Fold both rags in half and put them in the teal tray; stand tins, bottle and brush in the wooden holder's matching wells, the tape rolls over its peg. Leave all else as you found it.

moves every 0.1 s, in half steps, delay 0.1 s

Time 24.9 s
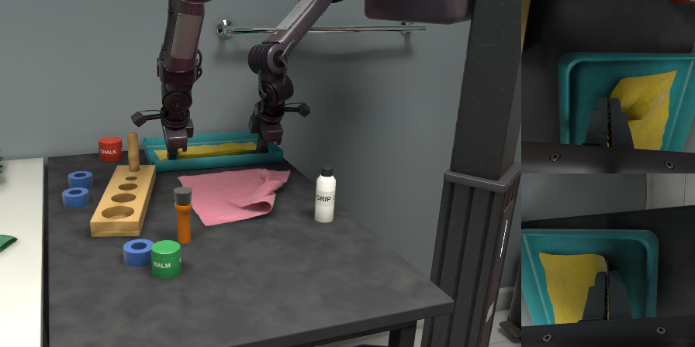C520 R502612606485587547527549417002e547502617 L446612588485587547473451583001e474497505

hold
hold
L504498501
R505490496 L505490496
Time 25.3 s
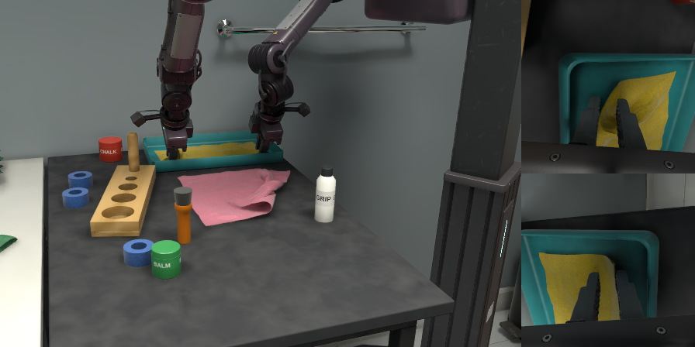C520 R502612606485587547527549417017e547502617 L446612588485587547473450583017e474497505

R507476489 L509476489
R508464480498498501500 L509460478
R508456474497496499500 L511450471498498501500
R506460473496488495529 L515450463496488499500
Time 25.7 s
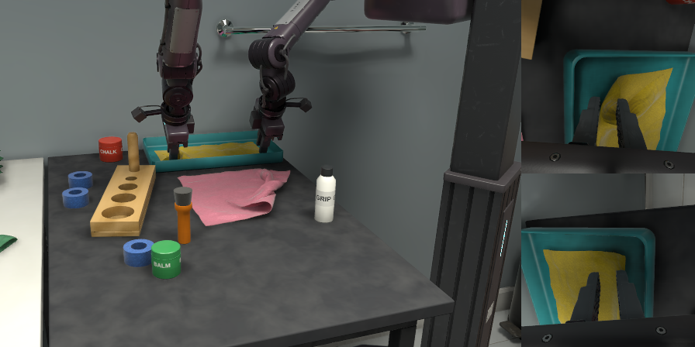C520 R503607603485587546528549417017e547499619 L447607584485587547473451583017e472491498

R498472475493478492500 L523460454492472496500
R492482477489468487500 L533476440487460494529
R489486474485458482500e496468514 L542494425485450492500
R489488472484454478500e494468508 L550504411484444491500e502500468
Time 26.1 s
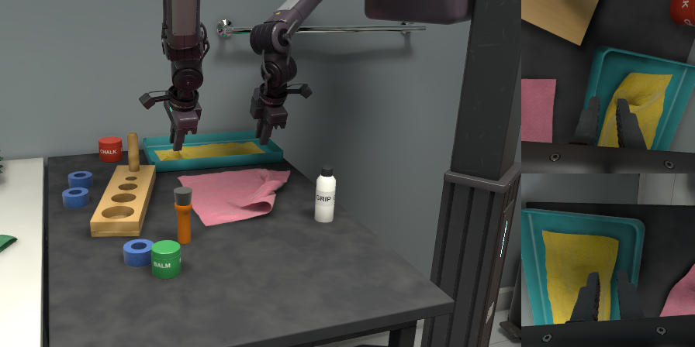C520 R502602598484590539543542420024e546495621 L451600575479590539456456579017e471487490

R489488472486452477500e491474499 L554508404485442488500e504504467
R488488470490452476500 L554508404487442486500e504506469
R488488470492450475500 L556510403488440483500e506510468
R485492469491450480500 L558508404490440482500e507508466
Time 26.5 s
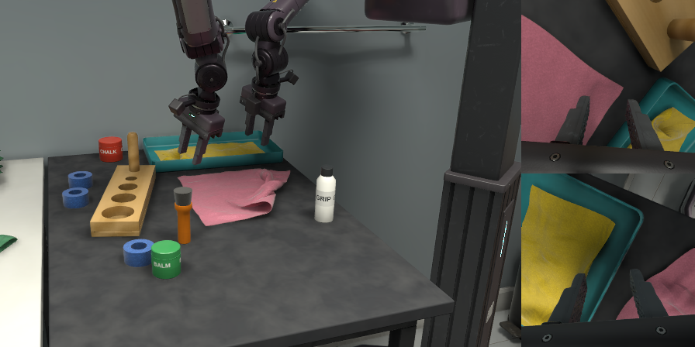C520 R499599592489596525575525439046e544489621 L462601554475595518423469556046e471488482

R483500470490448484500 L559508406492440482500
R483506470492448488500e491506480 L560508408494440481500
R483510470490450491500e497518486 L562508407495440480500
R485514469489452493500 L560506410498442482500
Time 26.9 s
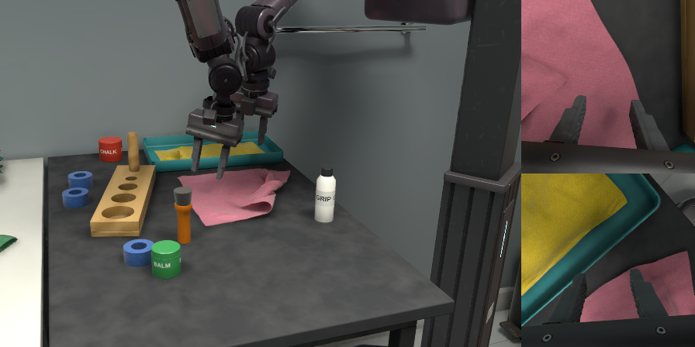C520 R495599585494599515595510472046e542487617 L475603533484599503403484517046e474490472

R484514472490454495500e496518482 L556506416500446481500
R484514472490454495500e498522482 L548506431503454484500
R486514471489456493500e499526477 L536504450502466489500
R487512475491460492500e494524468 L522502471500480494500
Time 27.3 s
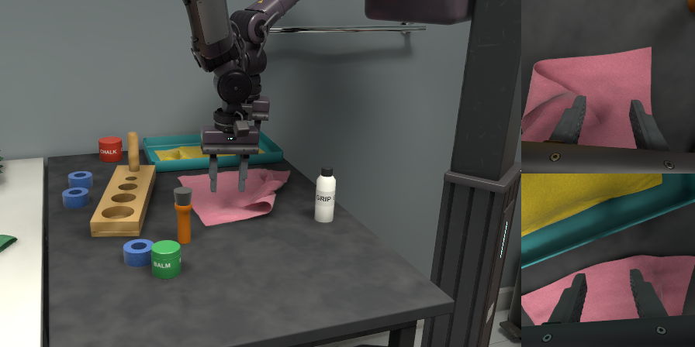C520 R491603578496600505600504507046e541491613 L487605515497600500403497477046e480489457

R491510480494466494500 L509500490499492498500
R496506489497478497500
R501502496497490499500
L502498499500500500500
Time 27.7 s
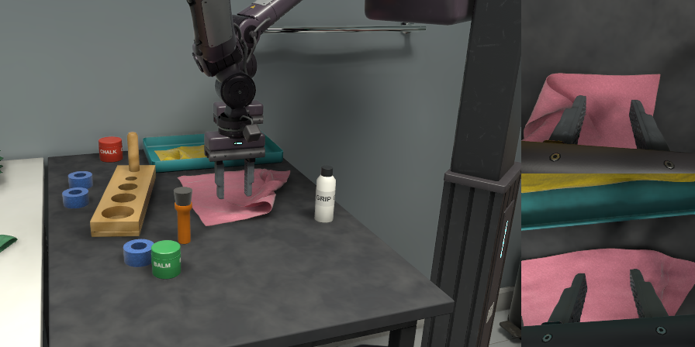C520 R488605573500600500595500531046e540494608 L489605512500600500405500467046e482488454

hold
L503498501
R512496504 L497498509500500500460
R528496509 L489496523502500499460
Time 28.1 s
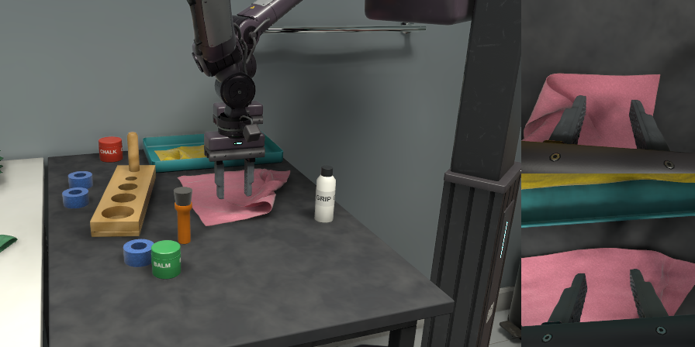C520 R489605573500600499595500533046e540494609 L489605512500600500405500467046e482488454

R546496518 L474494542504500501460
R560494522 L461492566505500503460
R560494522 L448492583505500503471
R553494518 L441490594507500502500e472506568
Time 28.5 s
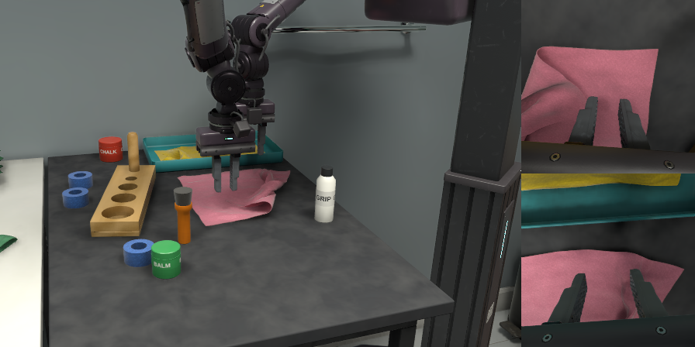C520 R499604577500600499595500532046e545492620 L482604523500600503406501467008e478490463

R537496511 L438490597508500504500e474504574
L438490597508500504500e479506575
L440490596508500504500
L440490596508500504500
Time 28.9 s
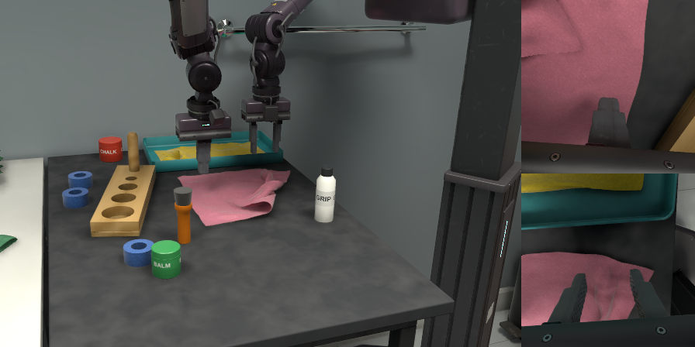C520 R505604579500600499595500532046e547492624 L469603542498600507406500467000e474491475

L443492601509500503500
L449494604509500503500
L456498606510500505500e504512587
L459500609513500506500e510512592
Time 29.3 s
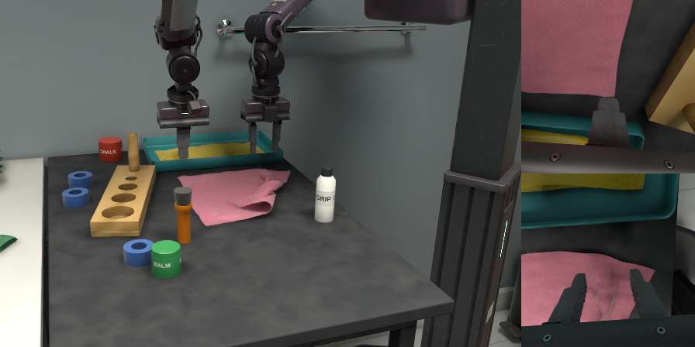C520 R505604579500600499595500532046e547492623 L454602567496599515406501467000e472494496

L462500608513500506500
L468502604512500504500
L473508589509500503500
L480516566508500504500
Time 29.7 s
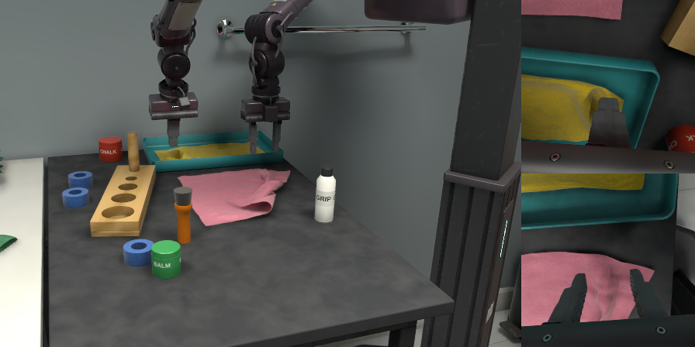C520 R505604579500600499595500532046e547492623 L446603590493597523405501467000e477498516

L490528539
L498542513
L501542502503500501500
L503534497
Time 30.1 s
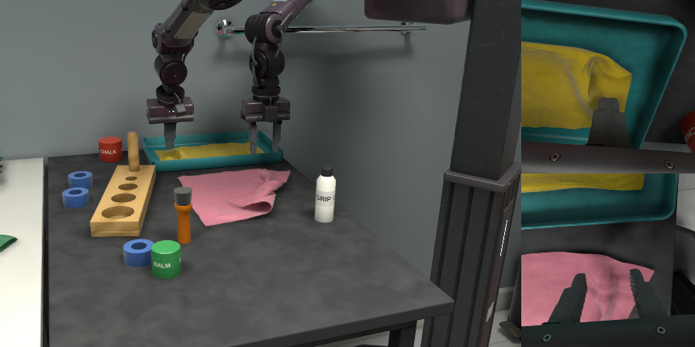C520 R505604579500600499595500532046e547492623 L443609598492596526405501468000e483503524

L503520497501500502500
hold
hold
hold
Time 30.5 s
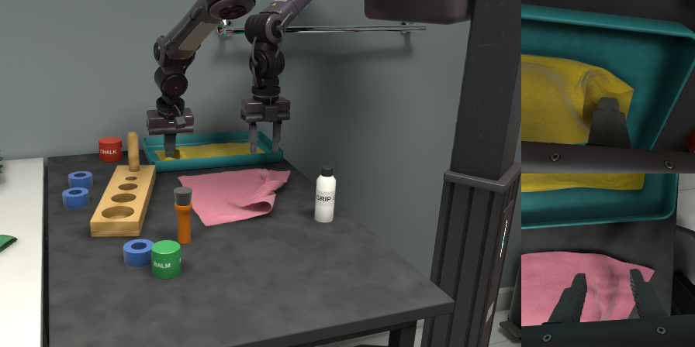C520 R505604579500600499595500532046e547492623 L443614598491596526405500468000e486506527

hold
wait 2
L506496494
R502500499
hold
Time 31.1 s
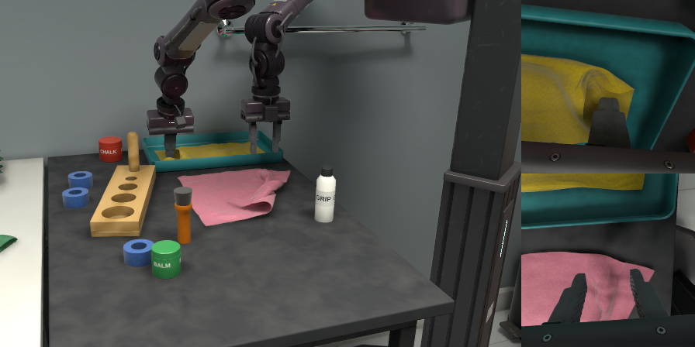C520 R505604579500600499595500532046e547492623 L443614597491596526405500468000e486506527

hold
hold
L504496488
L506496479
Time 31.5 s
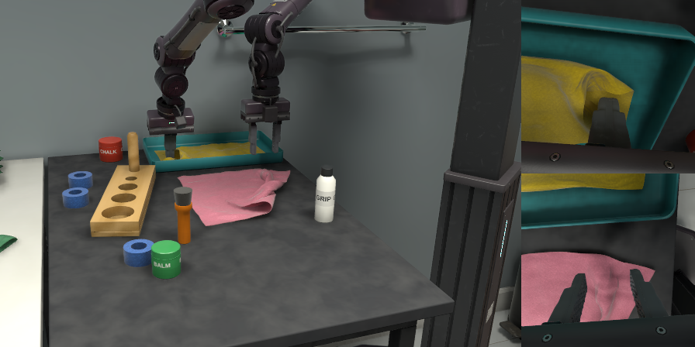C520 R504604579500600499595500532046e547492623 L443614597491596526405500468000e486506526

L506496475
L506498475
L506498475
L507498477
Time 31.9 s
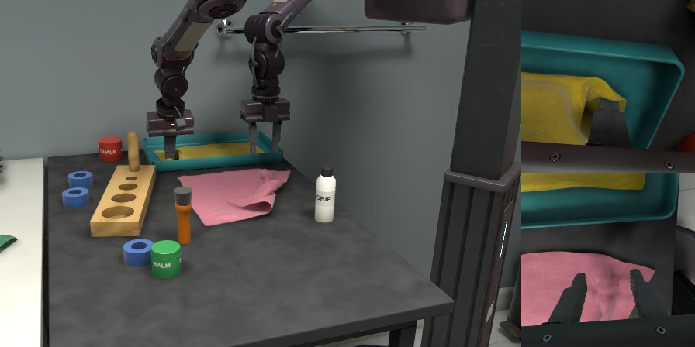C520 R504604579500600499595500532046e547492623 L444614591491596526405500468000e481505518

L507498477
L507498477
L507498477
L506496479
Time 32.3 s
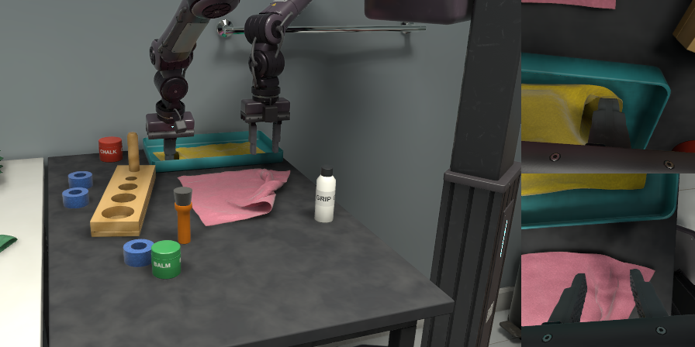C520 R504604579500600499595500532046e547492623 L444614587491596526405500468000e479505513

L504496488
Le501496508
L504498501
hold
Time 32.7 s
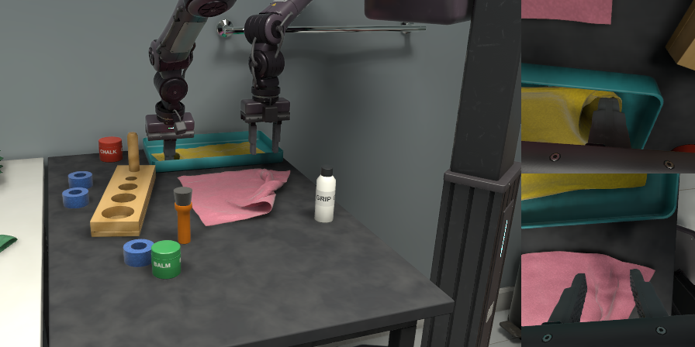C520 R504604579500600499595500532046e547492623 L445614585491596526405500468000e478504510

hold
hold
L502498499
L500498500
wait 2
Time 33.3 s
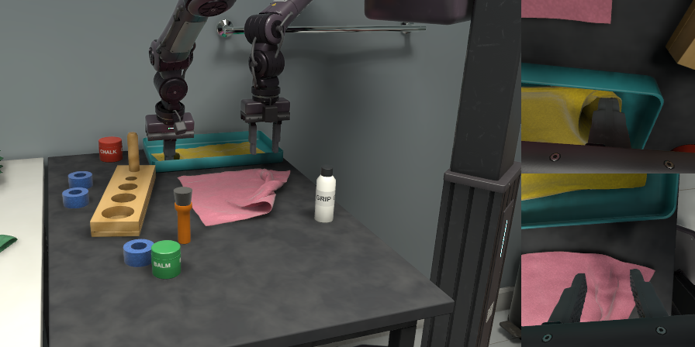C520 R504604579500600499595500532046e547492623 L445614585491596526405500468000e478504511

L504498501
hold
L504490501
L503478503498498501500
L505470509
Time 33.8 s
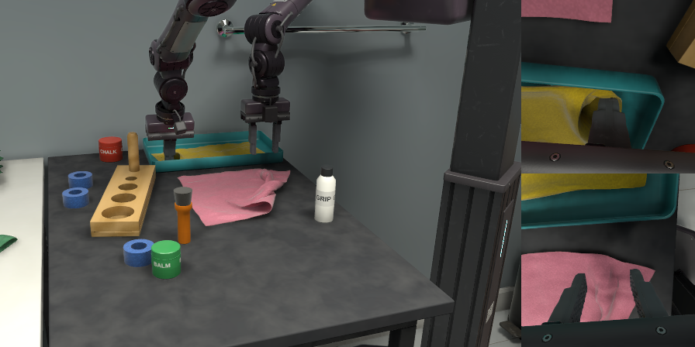C520 R504604579500600499595500532046e547492623 L445614585491596526405500468000e478504511

L511468515
L520474521500500500540
L526484527500500500540
L527492531500500500540
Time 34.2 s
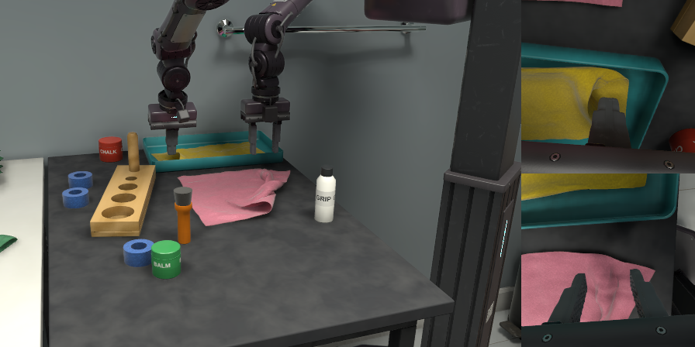C520 R504604579500600499595500532046e547492623 L446608588491596526406500467000e477501511

L527496529500500500540
L519496519500500500540
L511498507500500500538
hold
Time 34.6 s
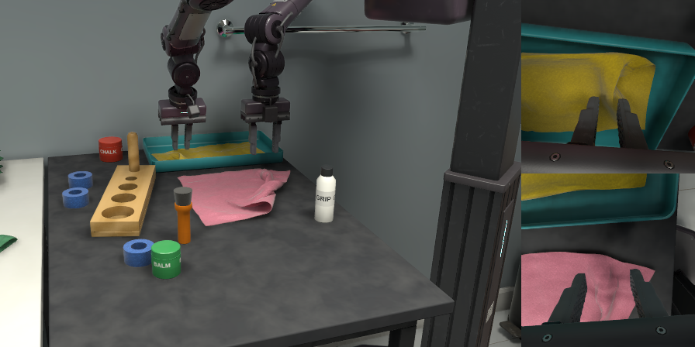C520 R505604579500600499595500532046e547492623 L451607595491596526406500467033e478502515

L501498497
hold
hold
hold
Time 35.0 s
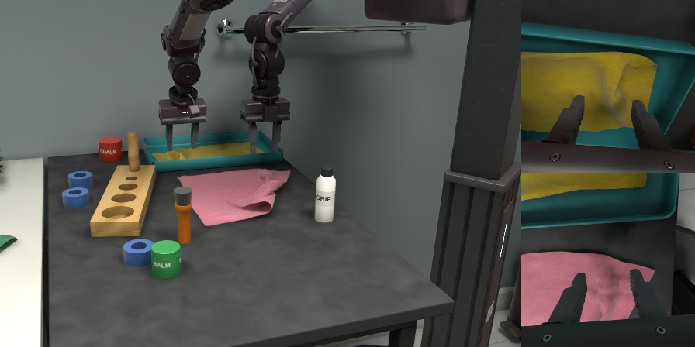C520 R504604579500600499595500532046e547492623 L451607594491596526406500467050e478502515

R500498519503500503460 L507498502500500500460
R496498539509500508460 L510498505500500500460
R494498563513500513460 L515500508501502502460
R490498584517500518500 L518500511
